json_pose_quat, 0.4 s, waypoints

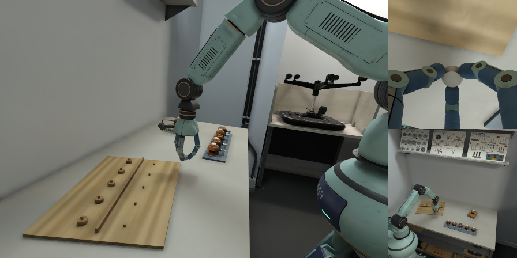R 528 -114 82, 0 0 -100, -5 -100 0, 21, tips 0 -19 146, 16 8 145, -17 10 146. Base. Camera 341 527 391, 23 -93 -29, -96 -26 9
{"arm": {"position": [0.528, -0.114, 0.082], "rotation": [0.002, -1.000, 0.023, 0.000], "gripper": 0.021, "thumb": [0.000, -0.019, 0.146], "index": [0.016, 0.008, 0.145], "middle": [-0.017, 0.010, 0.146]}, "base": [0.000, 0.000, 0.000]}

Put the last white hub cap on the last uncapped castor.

{"arm": {"position": [0.501, -0.256, 0.092], "rotation": [0.002, -0.997, 0.083, 0.003], "gripper": 0.007, "thumb": [0.000, -0.014, 0.144], "index": [0.009, 0.005, 0.143], "middle": [-0.009, 0.005, 0.142]}}
